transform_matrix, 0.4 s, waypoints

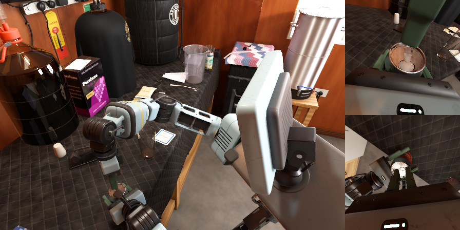R 583 -262 179, 2 15 -99, 5 -99 -14, 17. L 588 -279 98, 28 -89 -37, -95 -30 0, 65. Camera 578 208 789, -32 -72 -61, -91 41 0
right matrix: 0.998 0.052 0.017 0.583 0.049 -0.988 0.145 -0.262 0.024 -0.144 -0.989 0.179; gripper: 0.017
left matrix: 0.109 -0.954 0.279 0.588 -0.351 -0.300 -0.887 -0.279 0.930 -0.001 -0.368 0.098; gripper: 0.065

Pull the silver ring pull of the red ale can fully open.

right matrix: 0.952 0.298 -0.062 0.583 0.305 -0.932 0.198 -0.264 0.002 -0.207 -0.978 0.171
left matrix: 0.106 -0.954 0.282 0.588 -0.352 -0.301 -0.886 -0.279 0.930 -0.005 -0.368 0.094; gripper: 0.059
